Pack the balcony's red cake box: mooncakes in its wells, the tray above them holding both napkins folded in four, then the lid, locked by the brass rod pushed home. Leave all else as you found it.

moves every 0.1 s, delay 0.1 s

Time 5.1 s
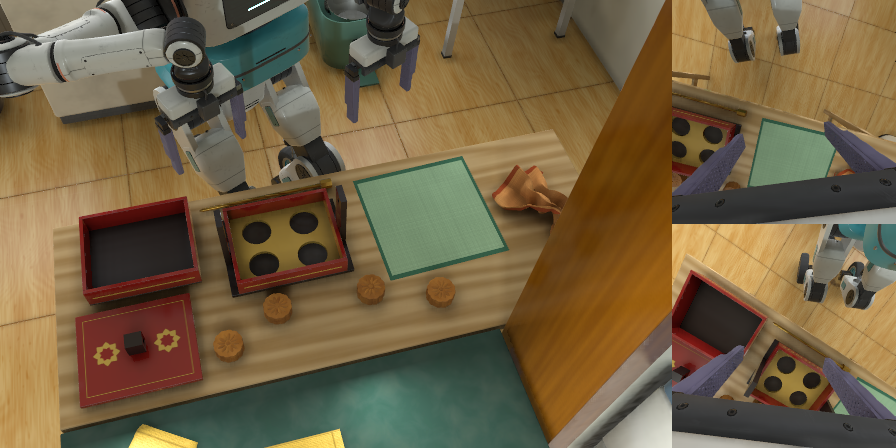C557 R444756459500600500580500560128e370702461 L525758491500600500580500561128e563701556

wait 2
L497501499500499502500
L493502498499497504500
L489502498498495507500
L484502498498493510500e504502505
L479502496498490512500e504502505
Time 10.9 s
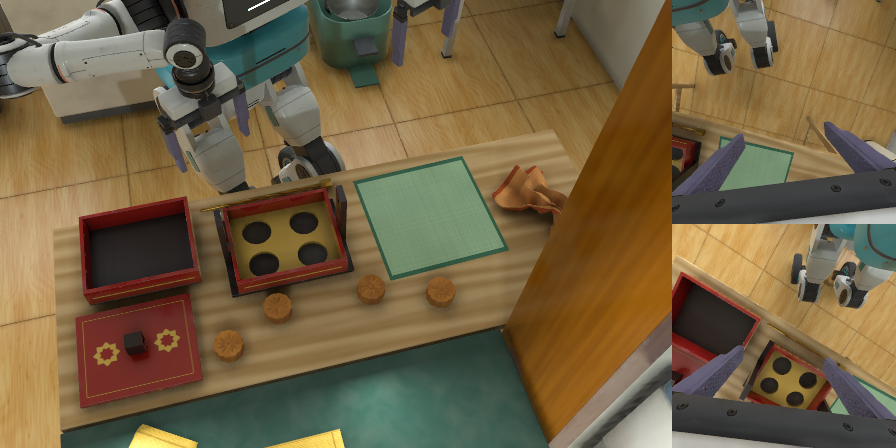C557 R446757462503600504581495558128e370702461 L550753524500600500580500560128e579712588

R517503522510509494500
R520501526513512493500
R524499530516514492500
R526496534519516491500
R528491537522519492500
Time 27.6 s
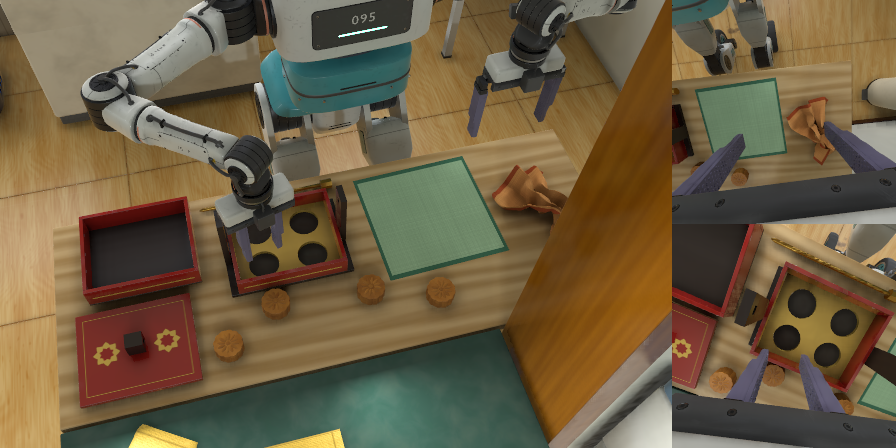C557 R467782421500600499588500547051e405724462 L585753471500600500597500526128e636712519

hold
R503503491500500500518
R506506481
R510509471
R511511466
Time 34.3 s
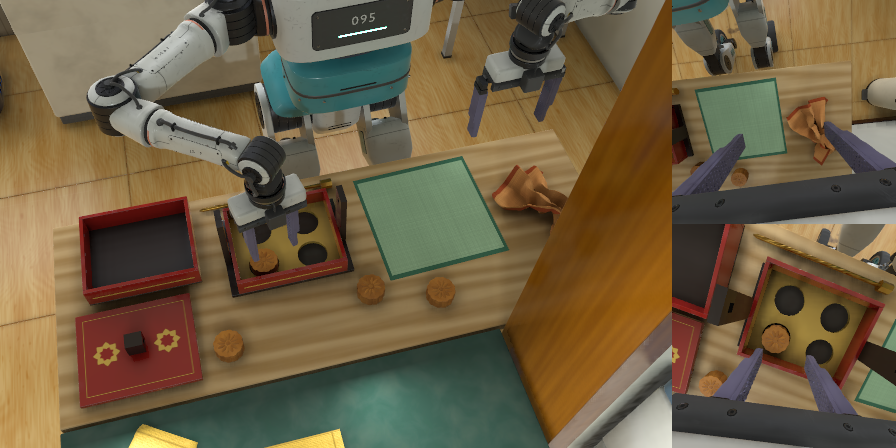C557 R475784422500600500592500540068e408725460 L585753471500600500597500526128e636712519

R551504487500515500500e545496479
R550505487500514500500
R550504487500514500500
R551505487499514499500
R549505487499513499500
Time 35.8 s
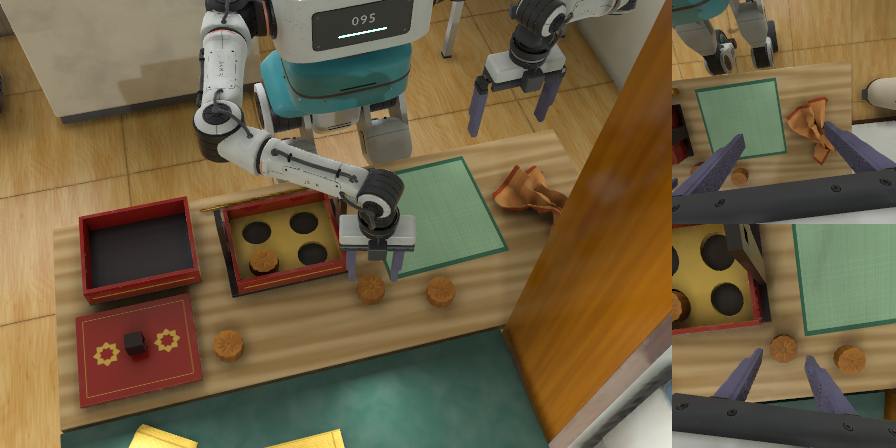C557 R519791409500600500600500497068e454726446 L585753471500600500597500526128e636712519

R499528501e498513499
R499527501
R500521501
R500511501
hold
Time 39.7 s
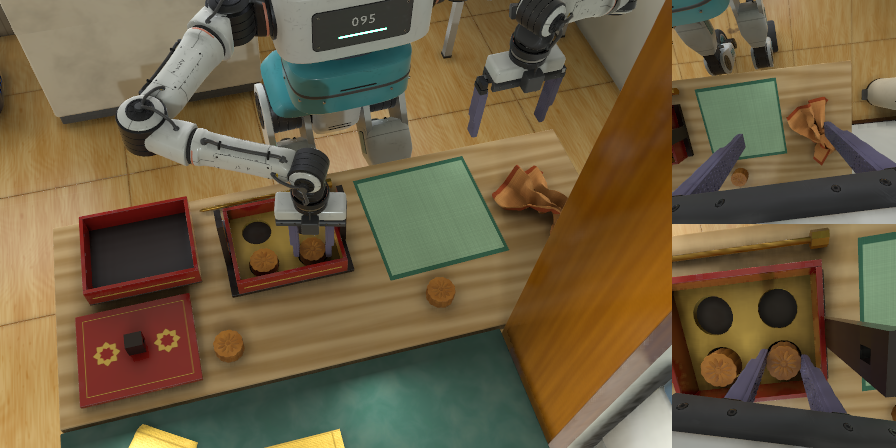C557 R491801430500600500600500497053e419730453 L585753471500600500597500526128e636712519

R500500500
hold
R500500500500500500515
hold
hold
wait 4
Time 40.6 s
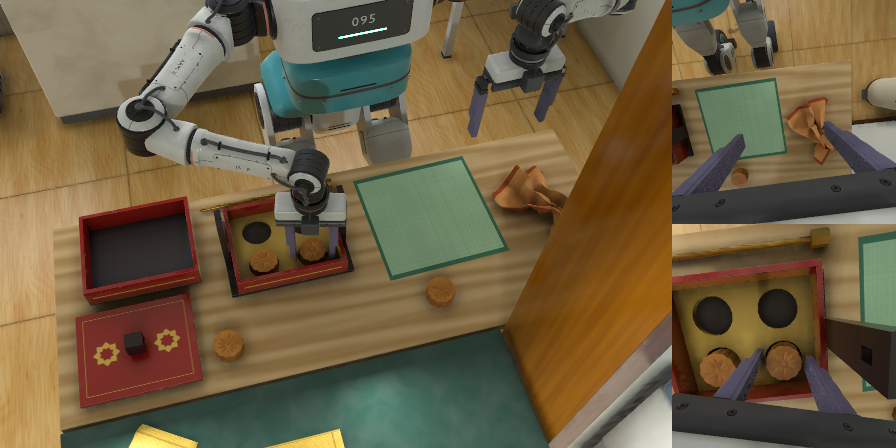C557 R491801430500600500600500497068e419730453 L585753471500600500597500526128e636712519

hold
R500489500
R500476499
R497464496
R493460491500501500500
R484471480500503500500
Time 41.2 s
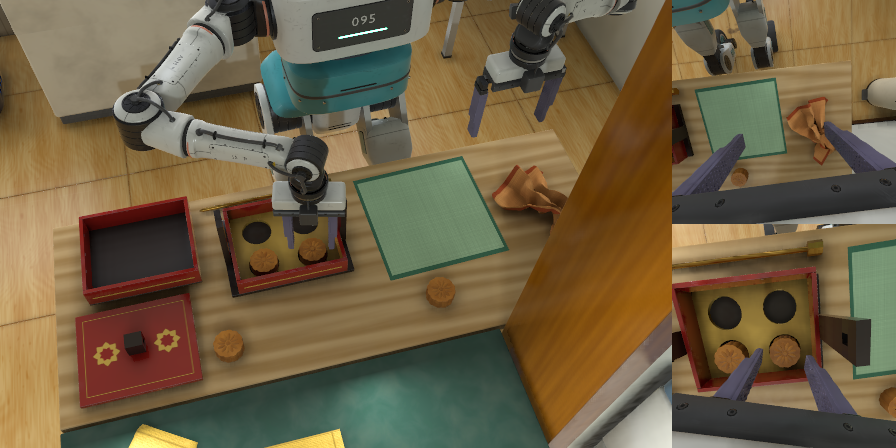C557 R490790429500600500600500496068e419726453 L585753471500600500597500526128e636712519

R476487468500506501500
R471498462500507501500e492498504
R470502461500506500500e494498503
R470504460500506500500
R469504460499506500500
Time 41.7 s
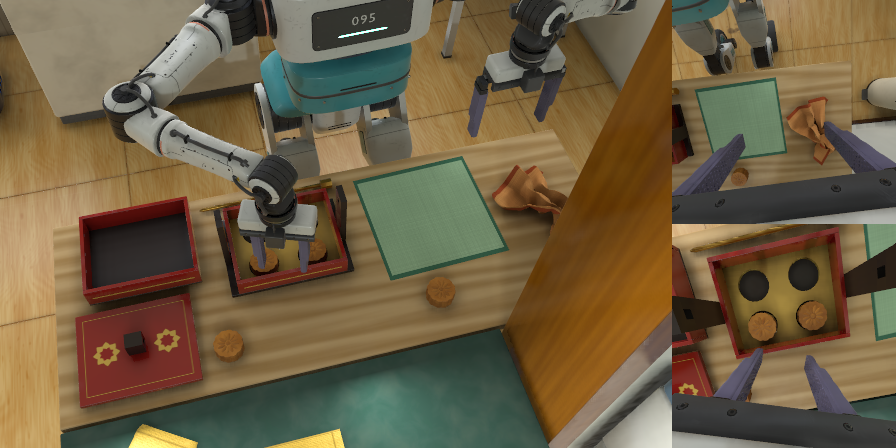C557 R475785411500600500599500486068e415723455 L585753471500600500597500526128e636712519

R470504461499506500500
R470504461499506501500
R470504460499506501500
R472504461499506500500
R476503467499505500500
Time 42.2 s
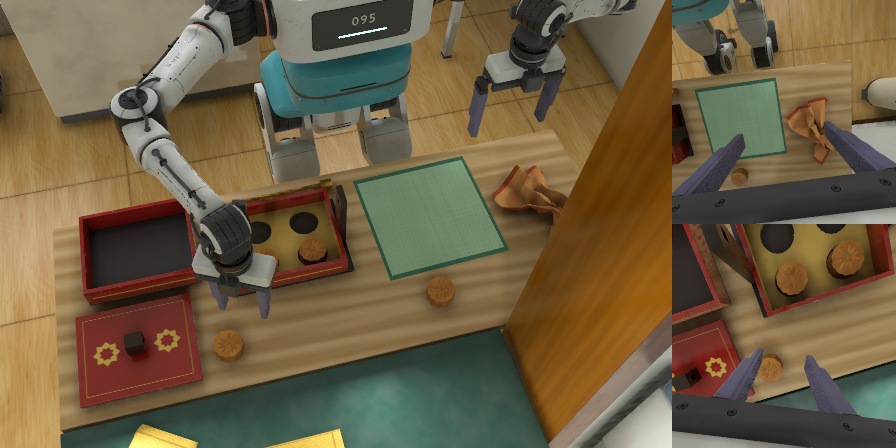C557 R458787390500600501597500474068e418725454 L585753471500600500597500526128e636712519

R481503474499503501500
R490501485499502501500
hold
hold
R500500500
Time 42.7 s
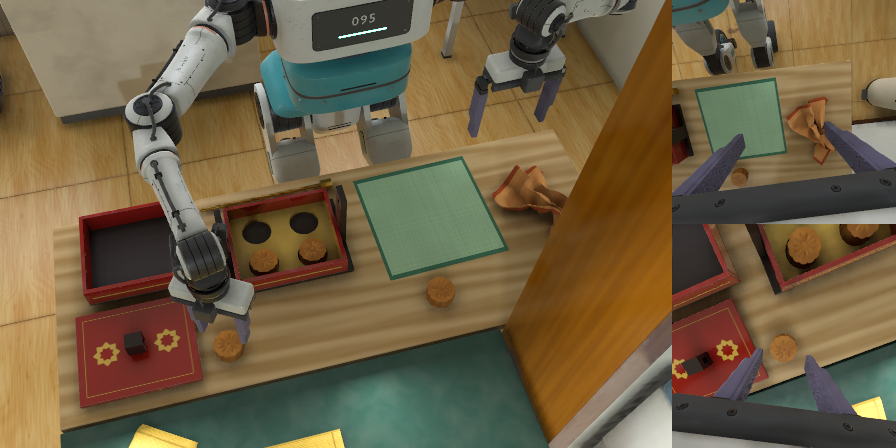C557 R451788381500600500595500470068e424726451 L585753471500600500597500526128e636712519

R500502500
R500510500
R500519500e499505500
R500526500e499507500
R500529501
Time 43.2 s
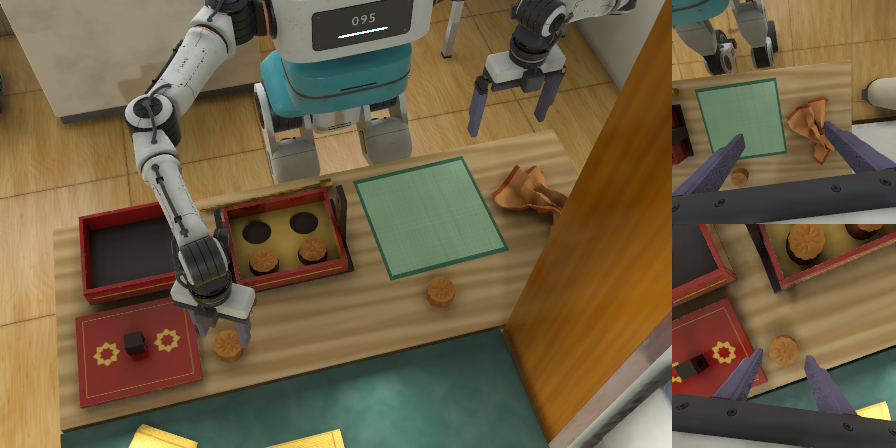C557 R451795381500600500595500470068e424728451 L585753471500600500597500526128e636712519

R500527501
R500521500
R500511500
hold
hold
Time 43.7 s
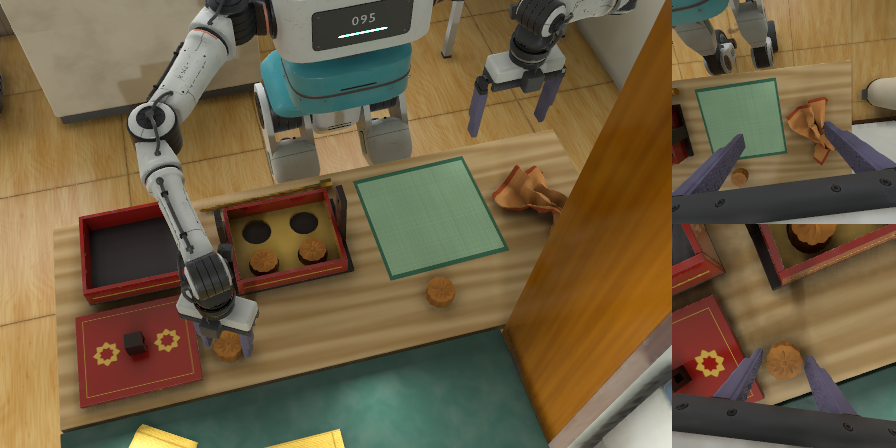C557 R451804381500600500595500470068e424732451 L585753471500600500597500526128e636712519

R500500500500500500483
hold
hold
hold
hold
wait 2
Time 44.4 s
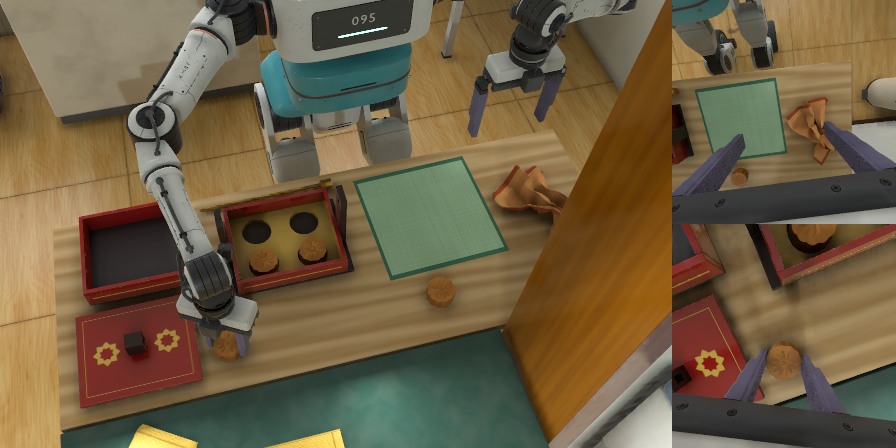C557 R451804381500600500595500470053e424732451 L585753471500600500597500526128e636712519

hold
R500487500
R501472500
R503458502
R506454506
R517462517e494482503
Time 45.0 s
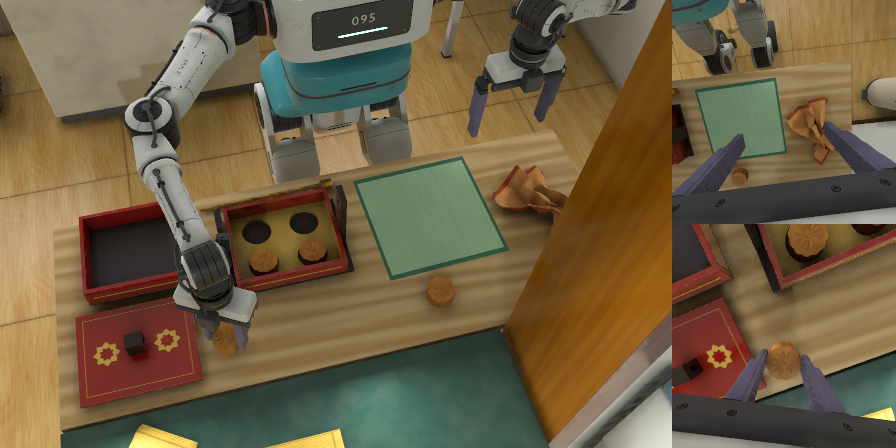C557 R451793382500600500595500470053e423728451 L585753471500600500597500526128e636712519

R529475528e491486505
R535488534
R537497537
R532500541
R523501545
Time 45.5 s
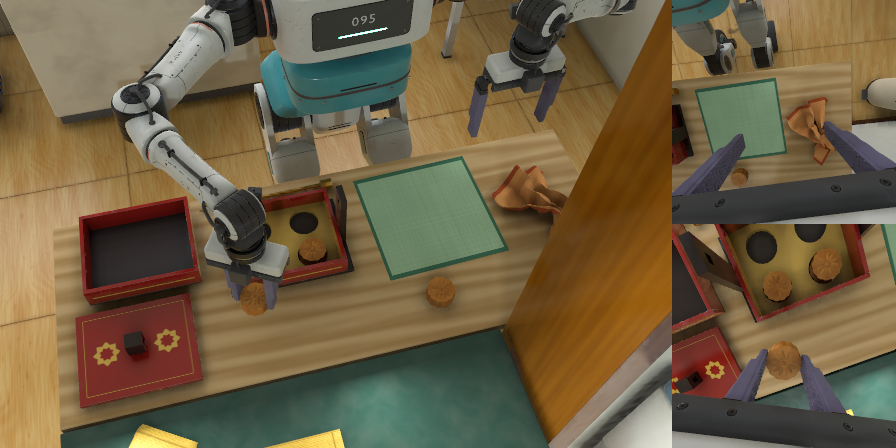C557 R467781396499600499595500470053e419722453 L585753471500600500597500526128e636712519

R507501549
R492501551e468501518
R483500551e464500523
R481500550e467500524
R481502550
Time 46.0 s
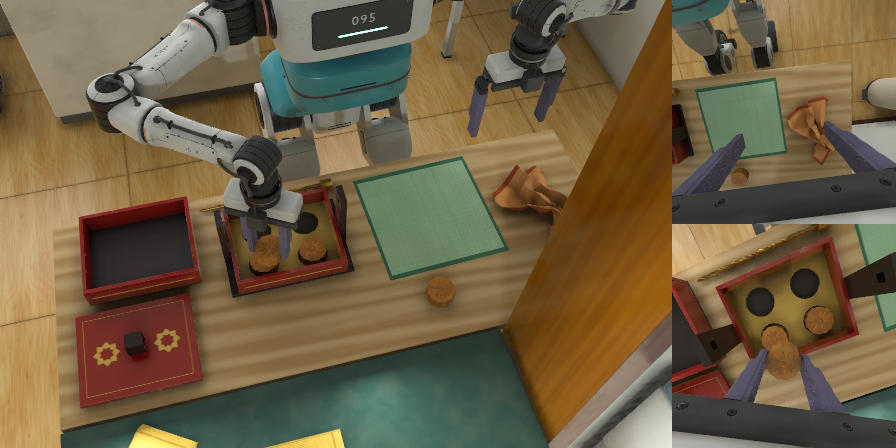C557 R470781422500600499595500470053e406723462 L585753471500600500597500526128e636712519

R482505548
R486516536
R491527521
R496531509
R499527503
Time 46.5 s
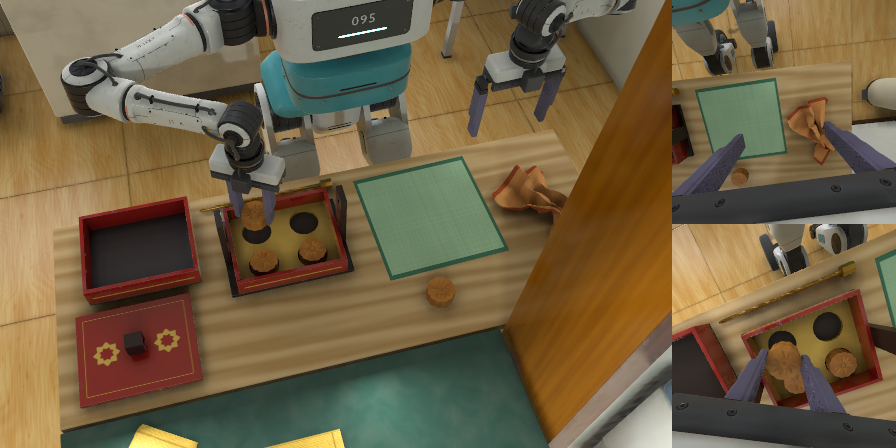C557 R462788443500600499595500470053e393726473 L585753471500600500597500526128e636712519

R500515501
hold
hold
R500507499
R500513498
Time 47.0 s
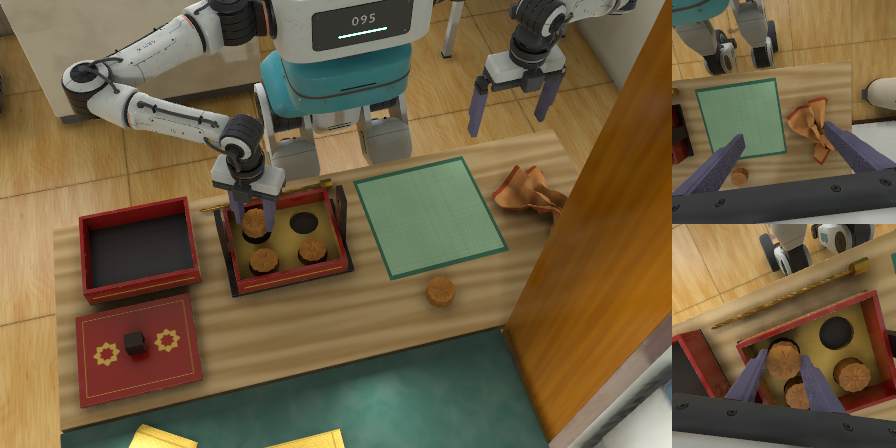C557 R462796444500600500595500470053e393729474 L585753471500600500597500526128e636712519

R500514499
R500511500
R500507500
hold
hold
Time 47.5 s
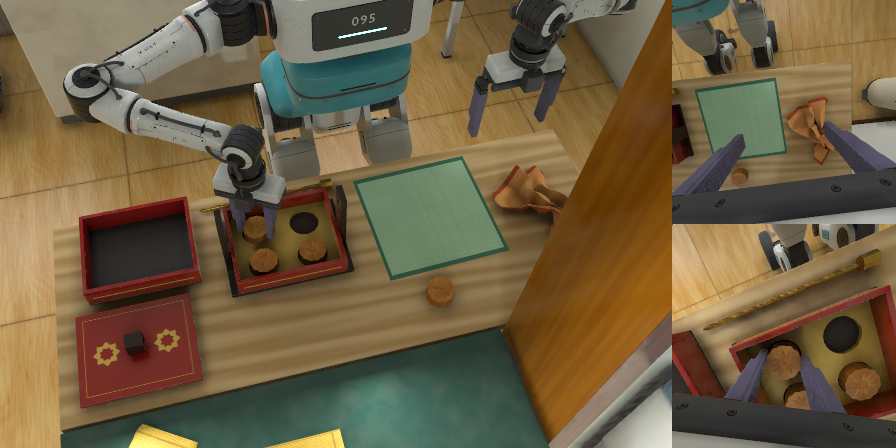C557 R462801444500600500595500470053e393730473 L585753471500600500597500526128e636712519

hold
R500500500500499500516
hold
hold
hold
hold
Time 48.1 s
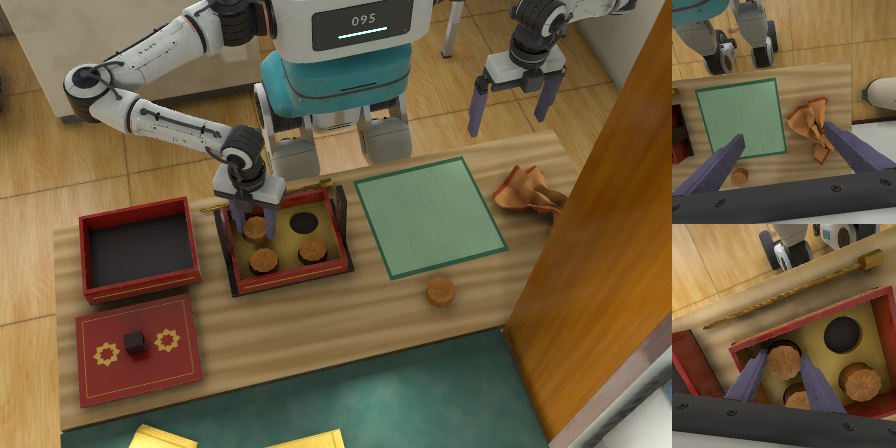C557 R462802444500600500596500471069e393730473 L585753471500600500597500526128e636712519

hold
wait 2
R500486500
R501471500
R507460498500499500500e504487495
R516459495500496500500e512484487
